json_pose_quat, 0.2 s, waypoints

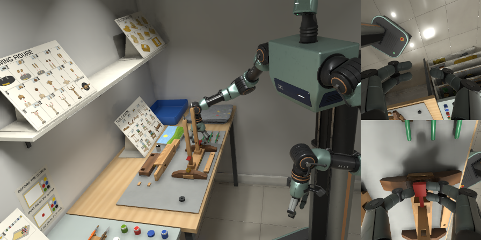R 377 -552 60, 3 7 -100, -82 57 2, 18, tips 0 -19 130, 12 16 130, -12 16 130. L 306 279 178, 6 -4 -100, 83 55 3, 32, tips 0 25 130, 12 -24 131, -12 -24 131. Base. Camera 843 981 992, -21 -88 -42, -94 30 -15
{"right": {"position": [0.377, -0.552, 0.060], "rotation": [0.028, -0.460, 0.887, 0.025], "gripper": 0.018, "thumb": [0.000, -0.019, 0.130], "index": [0.012, 0.016, 0.130], "middle": [-0.012, 0.016, 0.130]}, "left": {"position": [0.306, 0.279, 0.178], "rotation": [0.039, 0.472, 0.881, -0.003], "gripper": 0.032, "thumb": [0.000, 0.025, 0.130], "index": [0.012, -0.024, 0.131], "middle": [-0.012, -0.024, 0.131]}, "base": [0.000, 0.000, 0.000]}

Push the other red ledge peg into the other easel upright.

{"right": {"position": [0.375, -0.553, 0.077], "rotation": [0.029, -0.461, 0.887, 0.022], "gripper": 0.003, "thumb": [0.000, -0.013, 0.127], "index": [0.012, 0.012, 0.129], "middle": [-0.012, 0.012, 0.129]}, "left": {"thumb": [0.000, 0.026, 0.130]}, "base": [0.000, 0.000, -0.001]}
